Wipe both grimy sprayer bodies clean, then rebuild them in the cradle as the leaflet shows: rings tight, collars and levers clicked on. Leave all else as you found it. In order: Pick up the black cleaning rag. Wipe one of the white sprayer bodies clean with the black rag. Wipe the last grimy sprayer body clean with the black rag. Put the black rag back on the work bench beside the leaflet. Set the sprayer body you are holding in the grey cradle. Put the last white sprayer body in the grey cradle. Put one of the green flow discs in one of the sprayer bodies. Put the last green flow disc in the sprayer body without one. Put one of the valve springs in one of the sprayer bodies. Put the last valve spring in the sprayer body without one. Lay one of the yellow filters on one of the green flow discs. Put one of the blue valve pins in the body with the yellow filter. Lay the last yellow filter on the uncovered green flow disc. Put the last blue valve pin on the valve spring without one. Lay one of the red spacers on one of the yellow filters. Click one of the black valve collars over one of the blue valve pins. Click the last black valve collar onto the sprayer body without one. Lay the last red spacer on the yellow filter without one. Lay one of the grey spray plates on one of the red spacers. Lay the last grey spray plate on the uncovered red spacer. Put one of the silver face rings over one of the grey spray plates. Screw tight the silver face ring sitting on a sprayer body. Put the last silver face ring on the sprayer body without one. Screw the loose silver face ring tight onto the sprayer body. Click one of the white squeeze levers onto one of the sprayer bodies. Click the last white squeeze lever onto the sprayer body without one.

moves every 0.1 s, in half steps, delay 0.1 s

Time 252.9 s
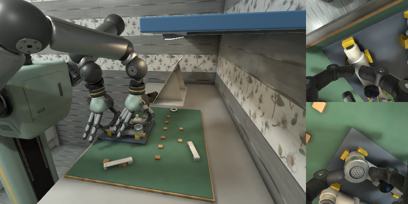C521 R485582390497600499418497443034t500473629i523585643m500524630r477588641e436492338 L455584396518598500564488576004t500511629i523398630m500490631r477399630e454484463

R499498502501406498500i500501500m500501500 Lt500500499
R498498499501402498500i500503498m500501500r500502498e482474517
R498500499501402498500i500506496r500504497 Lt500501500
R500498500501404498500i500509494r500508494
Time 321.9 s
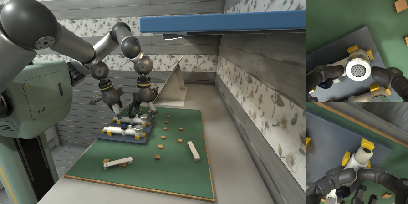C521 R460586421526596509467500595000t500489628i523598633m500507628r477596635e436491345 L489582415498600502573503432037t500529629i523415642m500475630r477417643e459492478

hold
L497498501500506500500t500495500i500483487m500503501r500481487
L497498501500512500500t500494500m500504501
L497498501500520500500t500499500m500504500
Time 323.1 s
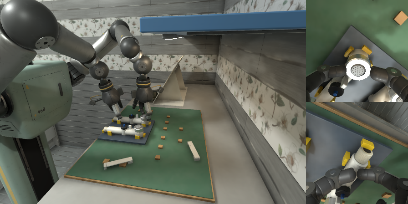C521 R460586421526596509467500595000t500489628i523598633m500507628r477596635e436491345 L489582415499600503535503406032t500527629i523401632m500478630r477400631e457490478

L497500501500530500500t500495499i500503502m500506498
L497500501500532500500t500494498
L497500501500532500500m500507497r500501501
L498502499500530500500t500493498i500501501m500508497
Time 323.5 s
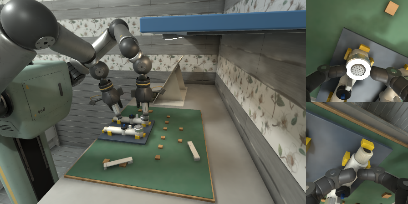C521 R460586421526596509467500595000t500489628i523598633m500507628r477596635e436491345 L489582415500600503512503401031t500527629i523404635m500478630r477400632e456488477

L499502502500530500500i500501501m500509496r500502501e495490491
L499500502500532500500
L499500502502532501500t500492497i500502501m500511495
L499500502502530501500t500491497i500502501r500504503
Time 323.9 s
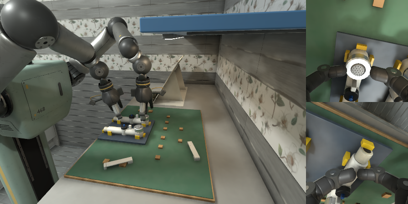C521 R460586421526596509467500595000t500489628i523598633m500507628r477596635e437491345 L489582415500600503486503401031t500527629i523405636m500478630r477403634e455486476

L500500500500528500500t500490496m500512494
L500500500501522498500
L499500502501516498500i500501501m500514494r500503502
L500500500500514500500t500489496m500515493
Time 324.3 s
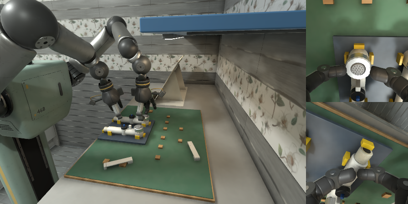C521 R460585421526596509467500595000t500489628i523598633m500507628r477596635e437491345 L489582415501600503470504405032t500527629i523407636m500478630r477407637e454485476

L500502500500512500500
L500502500500512500500t500488495i500502501m500517492r500501501
L500502500500512500500
R498500499 L498498499500500500500t500487494i500502501m500518490r500502501
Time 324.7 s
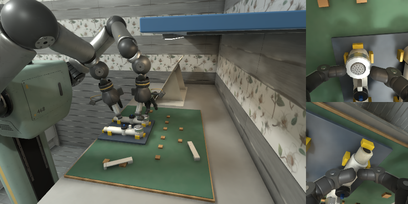C521 R460585421526596509467500595000t500489628i523598633m500507628r477596635e437491345 L489582415501600503463503407032t500527629i523409638m500478630r477408638e454485476

hold
Lt500486494i500501501m500520490
Lm500521489r500501501
hold
Lt500486493i500502501m500521488
Lt500493497i500501500m500511495
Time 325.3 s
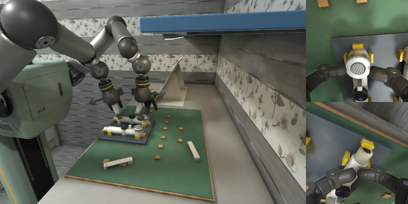C521 R460585421526596509467500595000t500489628i523598633m500507629r477596635e437490345 L489581415501600503465503406032t500527629i523412639m500478631r477411639e454485476

Lt500501500i500499500m500501500r500500499
Lm500499500
Lt500501500r500499499
L498500499t500502500m500498500
Lt500503500m500497500
Lt500504500i500500499m500496500
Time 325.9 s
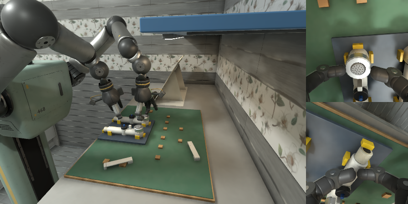C521 R460585421526596509467500595000t500489628i523598633m500507629r477596635e437490345 L489582415501600503465503407035t500529629i523409639m500476631r477410638e454485476

Lt500502500i500496497m500496500r500496498
Li500492494r500492495
Lt500499500i500491493r500491493
Li500492494r500493494
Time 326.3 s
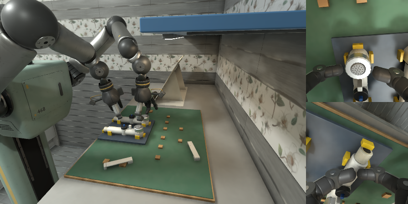C521 R460585421526596509467500595000t500489628i523598633m500507629r477596635e437490345 L489582415501600503465503407041t500531629i523403634m500472631r477403634e454485476

Lr500495496
Li500497497r500496497
Li500499499
Ri500503497 Lt500499500i500499499m500501500
R498488499498494499500t500498501m500503502 L502490494498504499500t500498500m500503499
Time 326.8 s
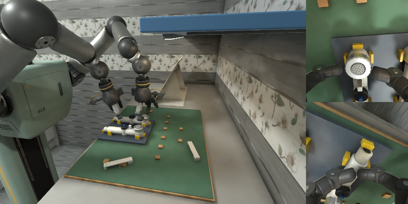C521 R460585421526596509467500595000t500489628i523598633m500507629r477596635e437490345 L489582415501600503465503407040t500530629i523398630m500472631r477397629e454485476

R498470499496486498500t500494501i500504496m500507502 L510478487496510498500t500496499i500503503m500507498r500502502
R503462486492466499500t500490501i500504496m500510501 L528480464493522497500t500499500i500499500m500501500r500500499
R508466469483438500500t500490500m500510500 L552496437489538495500
R514478450478422500500t500493500m500507500e476480462 L568508418486548492500m500497501
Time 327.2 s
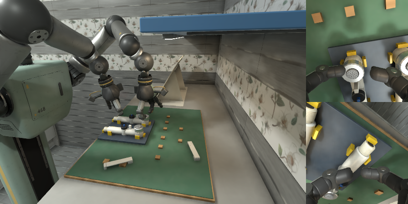C521 R461580419524597509449505586014t500483629i523598633m500515630r477596635e434488343 L494579409502600498453500412034t500527629i523398630m500476630r477399631e454484474

R519490437478420500500e477484456 L574512414485550489500r500498498
R519498432480418501500e481490451 L572510415484550487500r500498498
R519498432482418501500i500504496e480492453 L571508417485550485500
R520498430482416501500 L572508413483552482500
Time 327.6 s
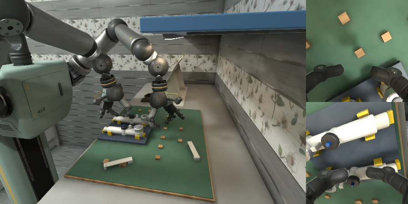C521 R466578403518598507406515531024t500478629i523598633m500520630r477596635e428484331 L513581388507598484420496440036t500528629i523398630m500474631r477402633e459491458

R519498432482416501500 L572510413484550481500r500498498
R519498432484416502500 L572510413487550479500r500495496
R520500430484416502500i500504496e479492472 L573508415488550478500
R520500430487416501500e477488478 L563506426489542480500
